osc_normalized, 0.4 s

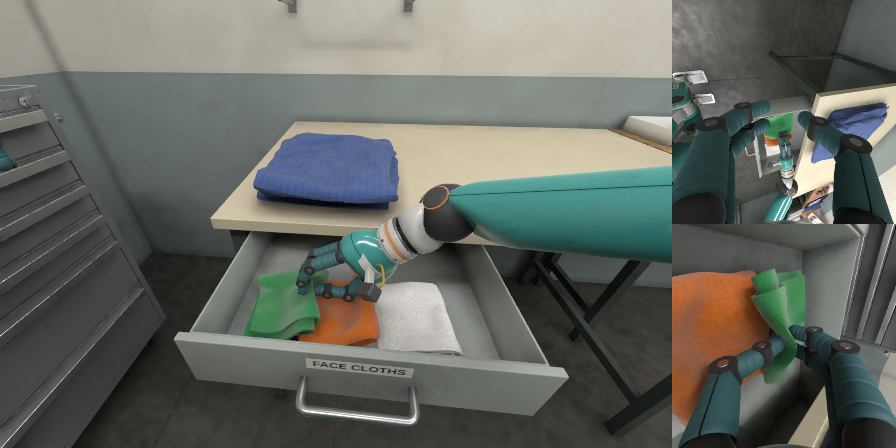R 497 75 728, 1 75 -66, 0 66 75, 3, tips 0 -8 141, 12 12 146, -12 12 146. L 408 387 950, 34 -21 -91, 94 1 35, 30, tips 0 24 146, 12 -23 147, -12 -23 147. Base. Head 6 34. Camera 196 9 1061, 82 8 -56, 10 -100 0

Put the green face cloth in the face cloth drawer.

[-0.005, -0.128, -0.043, -0.025, -0.003, 0.001, 1.00, 0.000, 0.000, 0.000, 0.000, 0.000, 0.000, 0.000, 0.000, 0.000, 0.000, 0.000, 0.000, 0.000, 0.000, 0.000, 0.52, 0.000, 0.000, 0.000, 0.000, 0.000, 0.000, 0.000, 0.000, 0.000, 0.000, 0.000, 0.000, 0.000, 0.000]
